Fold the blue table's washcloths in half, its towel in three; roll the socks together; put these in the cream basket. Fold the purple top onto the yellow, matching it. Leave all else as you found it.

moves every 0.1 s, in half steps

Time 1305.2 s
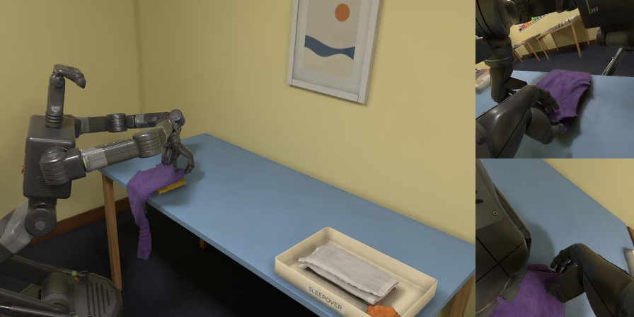C523 R441719722481597484596522518031t516523624i521569626m504569625r488570622l472571609e419657646 L419719746479597484492515599031t515477624i521431625m504430625r487432622l473430609e354686782

Rt499500500m500502500 Lt500499500m500501500
Ri500499500
hold
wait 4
R512492500508500490500 L500494510506500490500
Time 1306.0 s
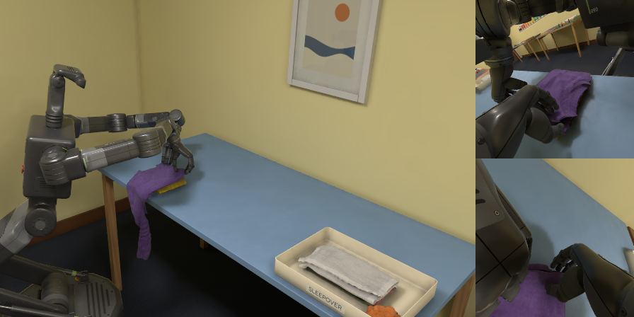C523 R441719722481597484596522518030t515524624i521569625m504569625r487569621l472571609e418657646 L419719746479597484492515599029t515475624i521431625m504431625r488431622l473429609e354686782

R524488502514500482500 L500490522514500480500e480482518
R534482502514500482500 L500484530514500480500
R534480502512500486500 L498482530512500486500
R536478498510500488500e502488490 L498480528508500488500
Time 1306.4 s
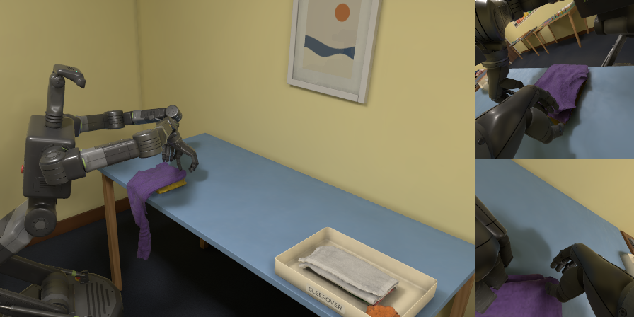C523 R447717723492599492598510519030t515524624i521569625m504569625r487569621l472571609e420656643 L419717752491599492493507599029t515475624i521431625m504431625r488431622l473429609e350682785

R534478492508502490500 L496478526508500490500
R526476486506502492500 L492474520506500492500
R518474480504500496500 L488474516
R516472478 L486472514502500498500
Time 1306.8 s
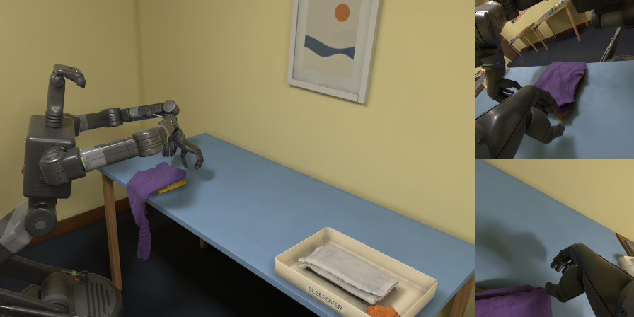C523 R453712722497600497598504519030t515524624i521569625m504569625r487569621l472571609e420653639 L418713757496600496493504600029t515475624i521431625m504431625r488431622l473429609e347680788

R514472476502500498500 L486472512502500498500
R514474476 L488472510502500498500
R514470476502500498500 L486472510502500498500
R516468476502500498500 L486470510
